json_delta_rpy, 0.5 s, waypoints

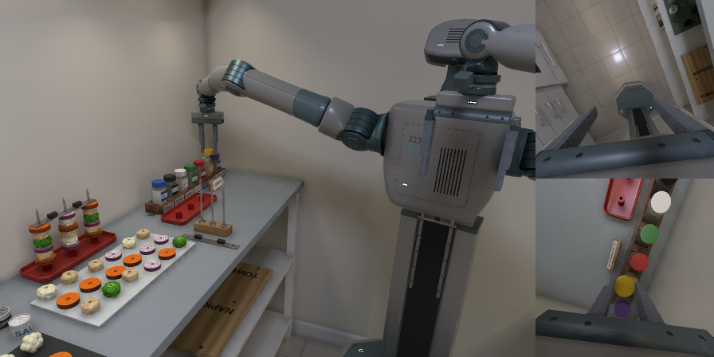R 52 -930 149, 0 1 -100, 44 -90 -1, 43. L 349 94 329, 0 0 -100, 0 -100 0, 128. Base. Camera 1161 207 563, -76 -56 -32, -60 80 2

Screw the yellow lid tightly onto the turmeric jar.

{"right": {"position": {"x": -5.6, "y": -21.7, "z": -12.3}, "rotation": {"roll": -0.5, "pitch": 0.1, "yaw": 6.3}, "grip": 0.28}, "left": {"position": {"x": 0.6, "y": -0.1, "z": -0.1}}, "base": {"forward": -0.5, "left": 0.1, "turn_left": 0.0}}
